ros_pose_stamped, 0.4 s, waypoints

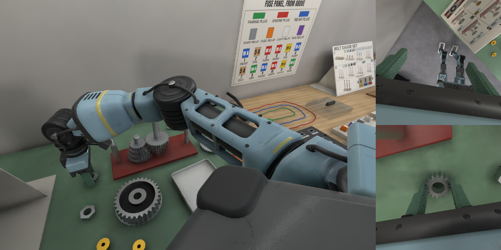R 630 -177 20, 1 -1 -100, -87 50 -1, 41. L 426 261 398, 0 0 -100, 0 -100 0, 110. Base. Head -54 36. Camera 154 -71 494, 48 -65 -58, -81 -59 0
right_pose: {position: {x: 0.6300, y: -0.1772, z: 0.0204}, orientation: {x: -0.500, y: 0.866, z: -0.006, w: 0.001}}
right_gripper: {position: 0.0409}
left_pose: {position: {x: 0.4256, y: 0.2606, z: 0.3981}, orientation: {x: -1.000, y: 0.000, z: 0.000, w: 0.000}}
left_gripper: {position: 0.1100}
base: {forward: 0.0000, left: 0.0000, turn_left: 0.000}
head: {pan: -0.937, tilt: 0.624}

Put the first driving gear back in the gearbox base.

right_pose: {position: {x: 0.6224, y: -0.1967, z: 0.0882}, orientation: {x: -0.499, y: 0.866, z: -0.006, w: 0.002}}
right_gripper: {position: 0.0309}
left_pose: {position: {x: 0.4253, y: 0.2607, z: 0.3984}, orientation: {x: -1.000, y: 0.000, z: 0.000, w: 0.000}}
base: {forward: -0.0001, left: -0.0001, turn_left: 0.000}
head: {pan: -0.936, tilt: 0.624}
